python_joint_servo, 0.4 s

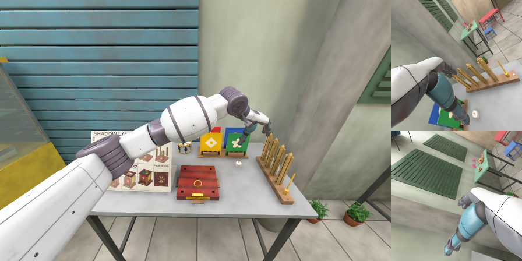R joints 29 20 66 143 44 -67 98, 448 -622 416, 97 18 18, 20 -97 -15, 119, tips 21 -14 152, 30 130 154, 6 130 155. L joints 109 11 -69 89 65 -60 2, 770 -273 264, 24 -13 -96, -32 93 -21, 119, tips 21 14 152, 34 -129 154, 9 -130 154. Torso joints 389. Base. Head 0 29. Camera 242 0 587, 88 0 -48, 0 -100 0
right.servo_j([0.507, 0.358, 1.156, 2.499, 0.770, -1.172, 1.703])
right.gripper.move(0.119)
right.move_thumb(0.021, -0.014, 0.152)
right.move_index(0.030, 0.130, 0.154)
right.move_middle(0.006, 0.130, 0.155)
left.servo_j([1.899, 0.184, -1.198, 1.551, 1.133, -1.048, 0.030])
left.gripper.move(0.119)
left.move_thumb(0.021, 0.014, 0.152)
left.move_index(0.034, -0.129, 0.154)
left.move_middle(0.009, -0.130, 0.154)
torso.move(0.389)
base.move(0.000, 0.000, 0.000)
head.move(0.001, 0.498)

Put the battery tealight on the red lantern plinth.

right.servo_j([0.506, 0.357, 1.156, 2.498, 0.772, -1.171, 1.701])
left.servo_j([1.997, 0.187, -1.298, 1.479, 1.218, -1.092, -0.095])
left.move_thumb(0.021, 0.013, 0.152)
left.move_middle(0.008, -0.130, 0.154)
torso.move(0.390)
